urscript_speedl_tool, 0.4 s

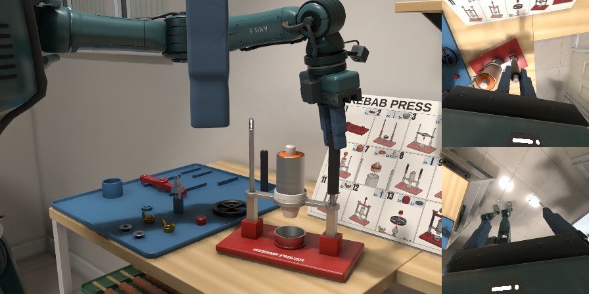R -9 42 327, 0 100 0, 3 0 -100, 110. L 193 196 833, 15 99 7, 38 0 -93, 19. Base. Camera 425, -1 24 97, 100 2 0

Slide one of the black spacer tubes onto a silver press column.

speedl(in_tool([0.000, 0.000, 0.000, 0.00, 0.00, 0.00]), a=5) # right
rq_move(0) # right
speedl(in_tool([-0.008, 0.000, 0.049, 0.00, 0.00, 0.00]), a=5) # left
rq_move(233) # left
set_base([0.000, 0.000, 0.000])
